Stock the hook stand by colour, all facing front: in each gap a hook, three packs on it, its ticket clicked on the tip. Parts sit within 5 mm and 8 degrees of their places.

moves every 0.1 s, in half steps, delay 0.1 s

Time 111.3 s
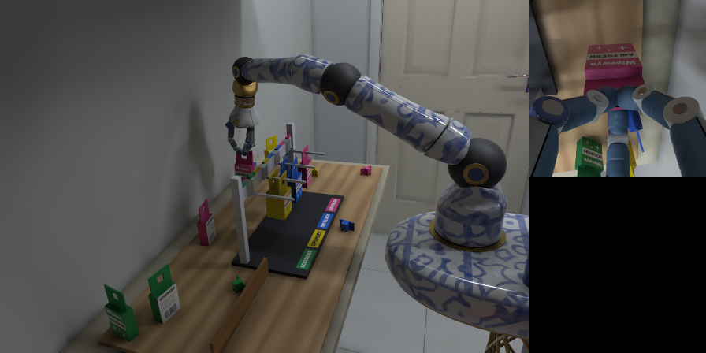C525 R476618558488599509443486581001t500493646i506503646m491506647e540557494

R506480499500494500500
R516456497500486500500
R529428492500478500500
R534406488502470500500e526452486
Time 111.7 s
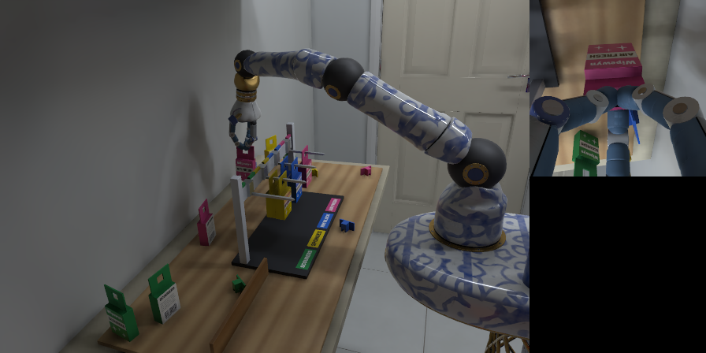C525 R478612557487599508437485577001t500493646i506503646m491506647e542554494

R542392487502464500500e530452487
R548388485502460498500e536454496
R558390485499458496500e541456499
R566396481499456496500e542456497
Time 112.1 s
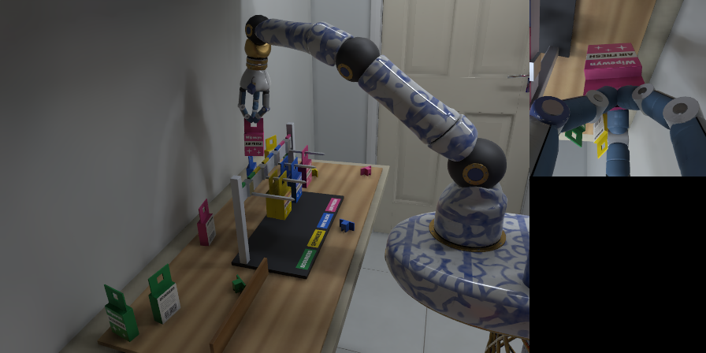C525 R488588554486599506419485556001t500493646i506503646m491506647e549544491

R577418477499454494500
R590442472497454495500
R603472467496454493500
R615500462496454491500
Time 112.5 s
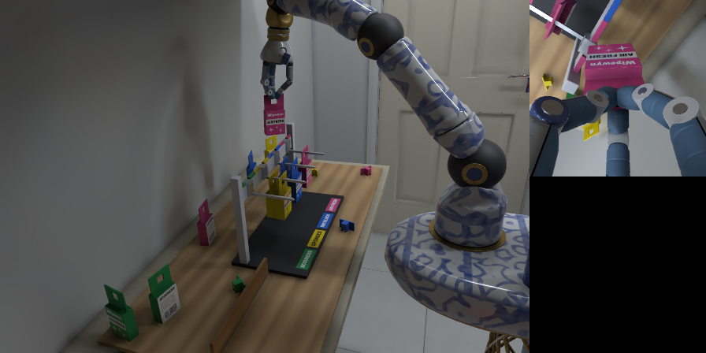C525 R505573549487599501404487526001t500493646i506503646m491506647e560532487

R614524460496456491500
R612540461496458491500
R605558465496456493500
R595572469497454495500
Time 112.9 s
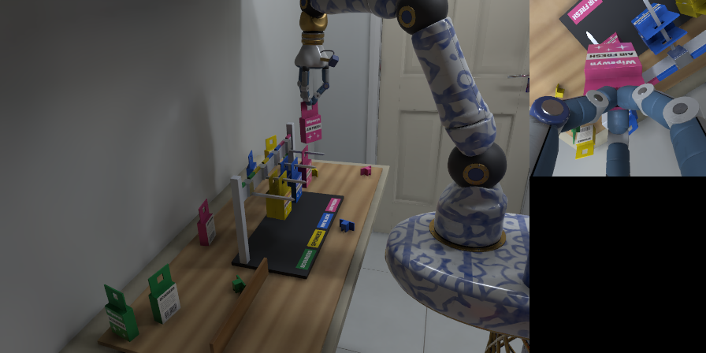C525 R530579540493600495400493494001t500493646i506503646m491506647e577519477

R571586480498454498500
R545598492500454502500
R521602504503456503500
R505596511505458505500
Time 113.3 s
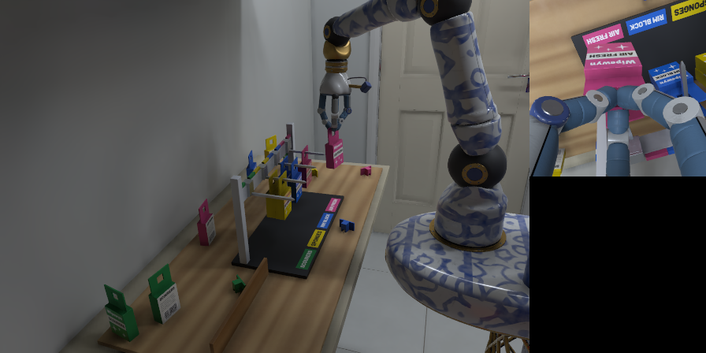C525 R543599536494600492409492460001t500493646i506503646m491506647e587515473

R497574513505468505500i490496495
R494550510503480505500
R495524505503490503500
hold
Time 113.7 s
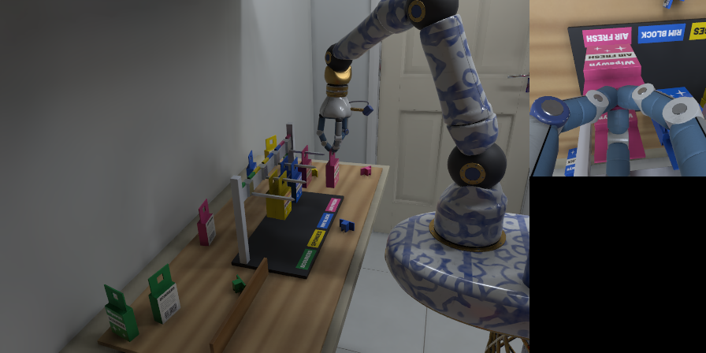C525 R542613539492599493420490441001t500493646i506503646m491506647e582517477

hold
hold
hold
hold
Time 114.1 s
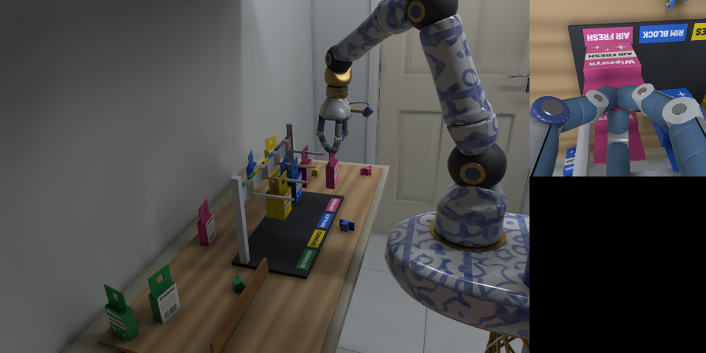C525 R542614539492600494420490441001t500493646i506503646m491506647e582518478

R481500508498500502500
R462502514499500506500
R449502519502500508500e468514513
R443500521502500510500
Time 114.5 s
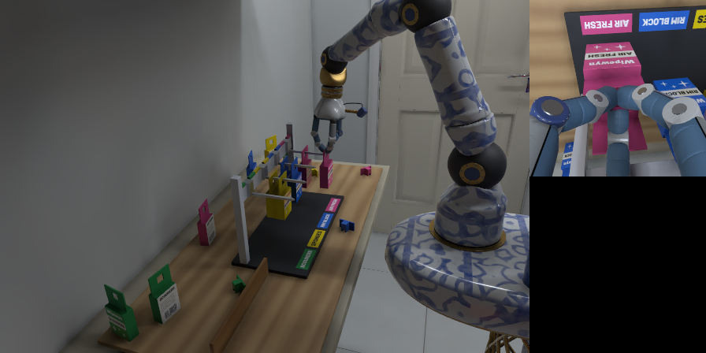C525 R537614541490599494420488441001t500493646i506503646m491506647e580519479

R445500520502500510500
R451500519504500509500
R463500516504500509500
R470500511504500507500
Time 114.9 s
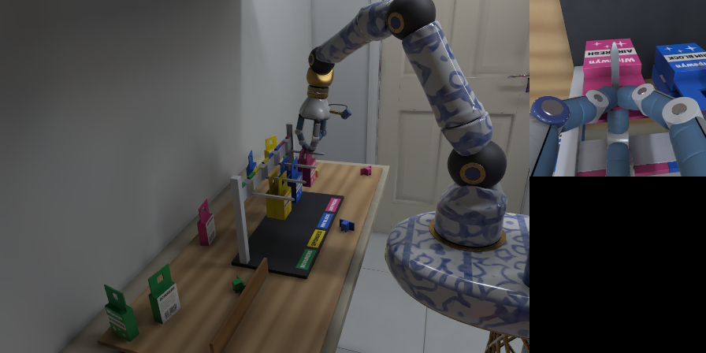C525 R525614546483599496421484441001t500493646i506503646m491506647e574522482

R483500508
Rm513492492
hold
hold
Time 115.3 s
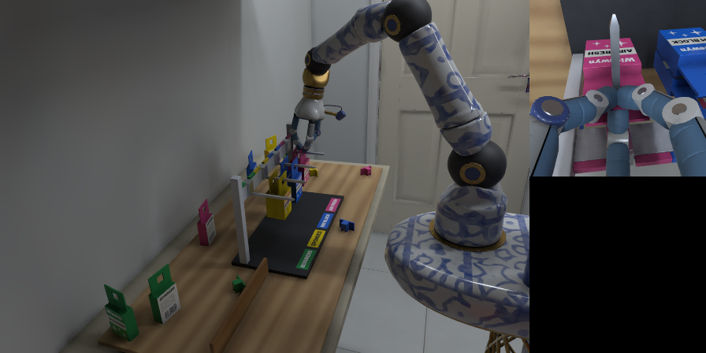C525 R522614547481598497422483440001t500493646i506503646m491506647e572523484

hold
hold
R496498501
R494498501
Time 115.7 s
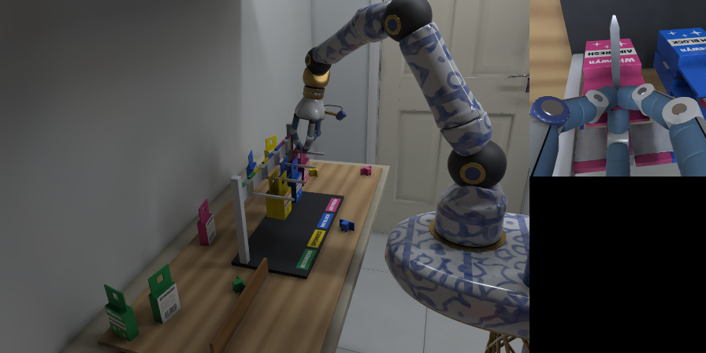C525 R522614547481598497422483440001t500493646i506503646m491506647e572523483

R496500501
hold
R502500500497500497500
R504500499494500493500
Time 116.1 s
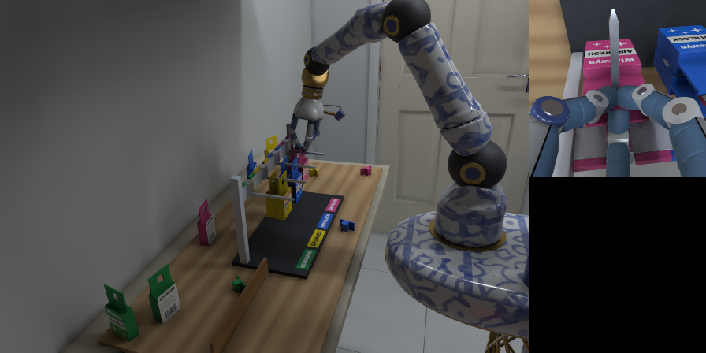C525 R522614547481598497422483440001t500493646i506503646m491506647e572523484

R502500500494500491500
R502500500496500493500t500506497i492497496m510494494
R502500500t500502499i497499499m504498498
R502500500500500498500t500499500i501500500m499500500
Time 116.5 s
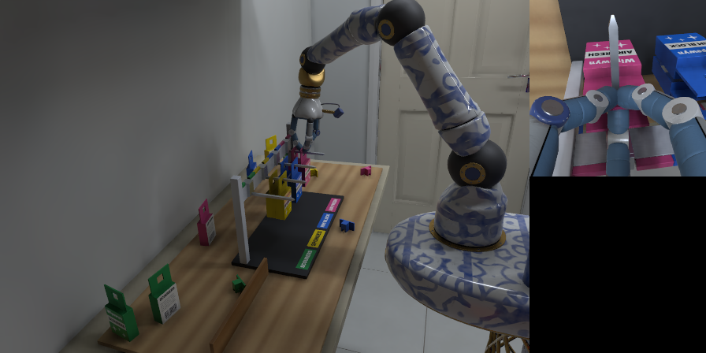C525 R522614547487599493421485441001t500492646i507503646m491506647e570525485

Rt500499500i501501500m499500500
Rt500498500i502501500m499501500
Rt500498500i502502500m498501500
Rt500495500i505503500m496502500
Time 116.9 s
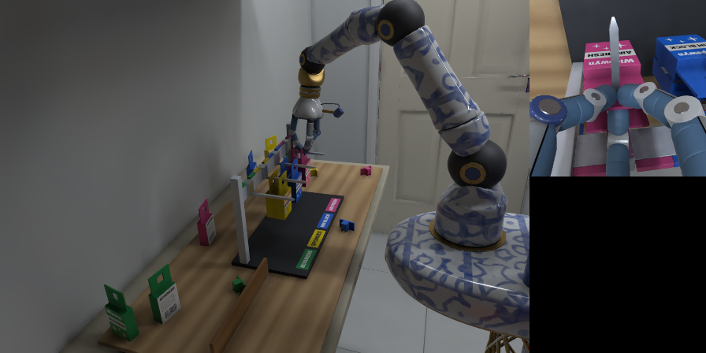C525 R523614547487599493421486441005t500490647i509504647m489507647e569525485

Ri504503500m496502499
hold
Rm500499500
Rt500499500i501501500m501499500
hold
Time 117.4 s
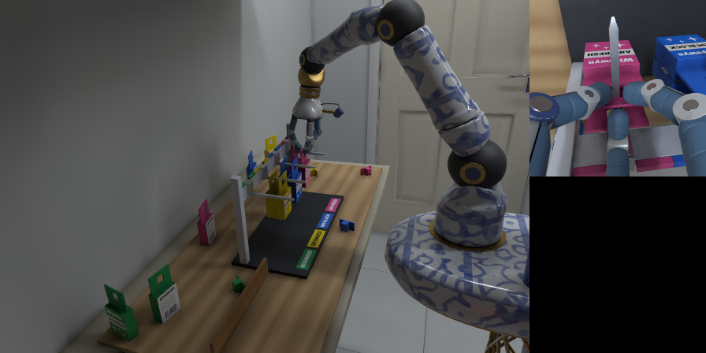C525 R523614547487599493421486441014t500486647i513507647m486508647e569525485

hold
R500480500
R498460498t500497500i502502500m498501500
R493446495500498500500t500496500i503502500m497502500
R484442491500492500500i503502500
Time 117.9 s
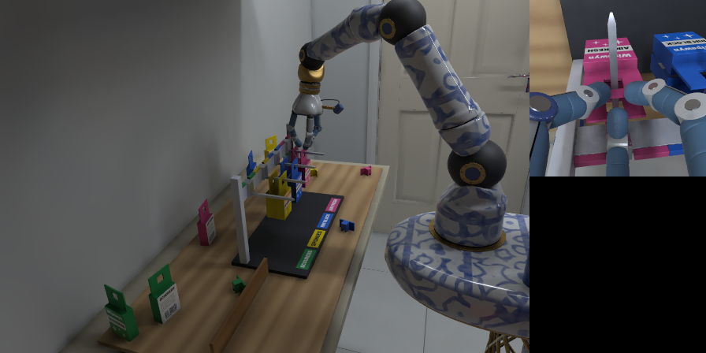C525 R522610547487599493421486441015t500484647i514508647m487508646e570524484

R464452483502484502500
R445470473505476503500
R423482460509468502500
R405488451511460502500
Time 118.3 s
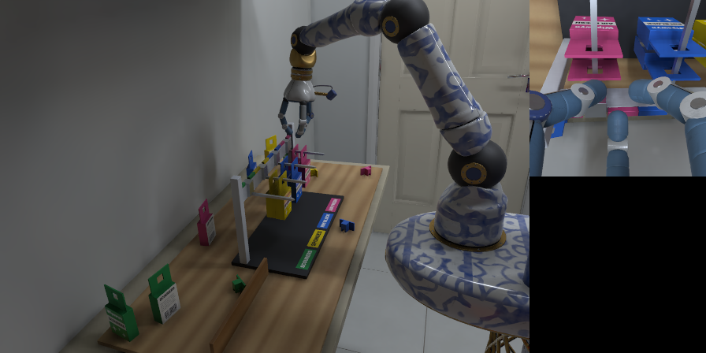C525 R515600543487599494428486432021t500481647i516509647m484509646e570524483

R398496447509456502500
R398506445509454504500
R399518442511452504500
R401526442511452502500e446534485
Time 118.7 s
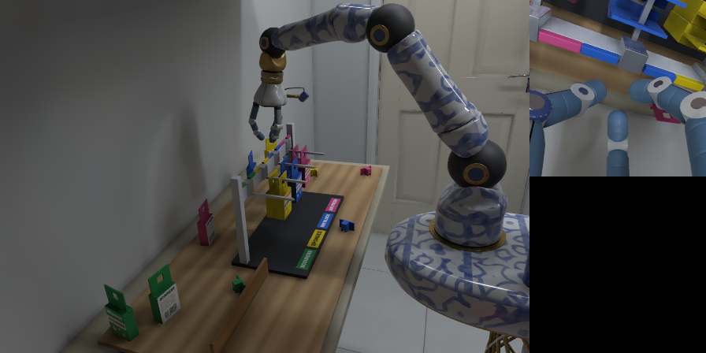C525 R494599532488599497453491412022t500481647i516509647m484509647e562528481

R403534441511454502500e444540486
R405540441511454502500e446544487
R409542442511454502500e446548489
R409542442509454502500e444556490
